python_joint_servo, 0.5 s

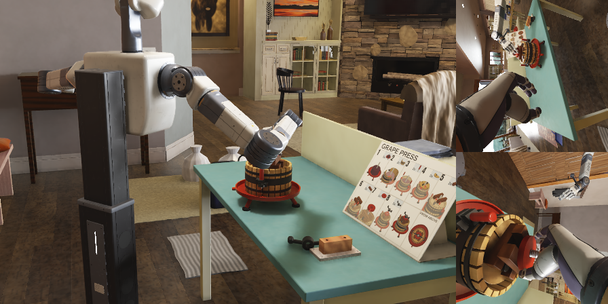R joints -5 56 3 108 99 -63 -112, 480 -319 223, 64 16 -75, -22 97 2, 53, tips 15 1 125, 16 93 126, 6 45 63, -10 43 56, -22 42 51. L joints 40 79 -54 119 112 -40 -100, 474 243 281, 60 -18 -78, 26 96 -2, 32, tips 15 -23 125, 23 -70 125, 7 -71 126, -10 -40 66, -22 -39 60. Torso joints 818. Base. Camera -1220 -1177 714, 82 51 -25, 53 -85 0
right.servo_j([-0.080, 0.969, 0.047, 1.878, 1.736, -1.106, -1.954])
right.gripper.move(0.053)
right.move_thumb(0.015, 0.001, 0.125)
right.move_index(0.016, 0.093, 0.126)
right.move_middle(0.006, 0.045, 0.063)
right.move_ring(-0.010, 0.043, 0.056)
right.move_little(-0.022, 0.042, 0.051)
left.servo_j([0.700, 1.374, -0.934, 2.070, 1.955, -0.695, -1.740])
left.gripper.move(0.032)
left.move_thumb(0.015, -0.023, 0.125)
left.move_index(0.023, -0.070, 0.125)
left.move_middle(0.007, -0.071, 0.126)
left.move_ring(-0.010, -0.040, 0.066)
left.move_little(-0.022, -0.039, 0.060)
torso.move(0.818)
base.move(0.000, 0.000, 0.000)

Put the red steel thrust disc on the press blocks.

right.servo_j([-0.078, 0.969, 0.046, 1.877, 1.736, -1.106, -1.953])
right.gripper.move(0.065)
right.move_thumb(0.015, -0.008, 0.124)
right.move_index(0.016, 0.101, 0.125)
right.move_middle(0.006, 0.044, 0.069)
right.move_ring(-0.010, 0.040, 0.062)
right.move_little(-0.021, 0.039, 0.056)
left.move_thumb(0.014, -0.023, 0.125)
left.move_index(0.024, -0.070, 0.125)
left.move_middle(0.007, -0.070, 0.126)
left.move_little(-0.021, -0.039, 0.060)
